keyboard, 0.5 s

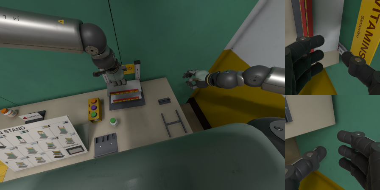R 278 503 434, -31 72 63, -10 -68 73, 16, tips 0 -18 145, 23 16 147, 0 16 147, -23 16 147. L -121 447 401, 4 90 43, -15 -42 89, 25, tips 0 22 145, 23 -20 147, 0 -20 147, -23 -21 146. Base. Camera 785, 0 84 54, 100 0 0

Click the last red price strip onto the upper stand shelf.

L> r52 s1 i17 x1
